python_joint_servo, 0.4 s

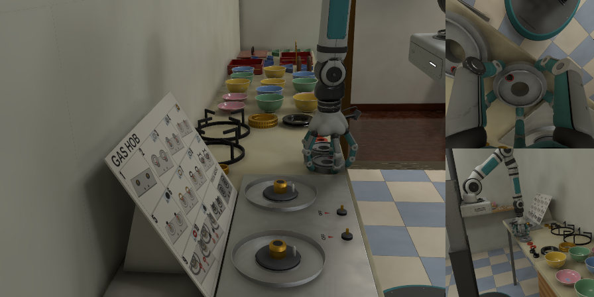R joints -9 44 133 -2 3 -60, 392 50 18, 0 0 -100, 33 94 0, 89, tips 0 -52 146, 50 -16 146, 31 42 146, -31 42 146, -49 -16 146. Torso joints 840. Base. Camera 505 1265 521, 13 -93 -35, -99 -13 -4
arm.servo_j([-0.150, 0.767, 2.317, -0.037, 0.060, -1.047])
arm.gripper.move(0.089)
arm.move_thumb(0.000, -0.052, 0.146)
arm.move_index(0.050, -0.016, 0.146)
arm.move_middle(0.031, 0.042, 0.146)
arm.move_ring(-0.031, 0.042, 0.146)
arm.move_little(-0.049, -0.016, 0.146)
torso.move(0.840)
base.move(0.000, 0.000, 0.000)

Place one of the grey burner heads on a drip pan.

arm.servo_j([-0.261, 0.634, 2.317, 0.015, 0.191, -0.858])
arm.gripper.move(0.074)
arm.move_thumb(0.000, -0.029, 0.140)
arm.move_index(0.018, -0.006, 0.136)
arm.move_middle(0.012, 0.016, 0.137)
arm.move_ring(-0.012, 0.016, 0.137)
arm.move_little(-0.018, -0.006, 0.137)
